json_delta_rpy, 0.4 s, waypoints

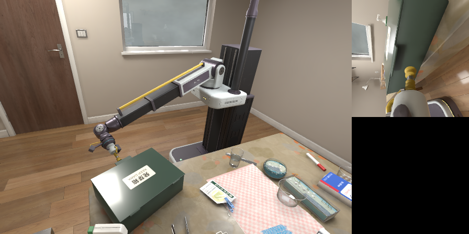R 778 361 795, -30 87 -40, 58 -17 -80, 40. Camera 827 1052 1420, -38 -78 -49, -91 41 5

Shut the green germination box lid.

{"arm": {"position": {"x": 5.1, "y": -15.4, "z": 15.2}, "rotation": {"roll": -12.9, "pitch": -10.5, "yaw": -2.0}}}
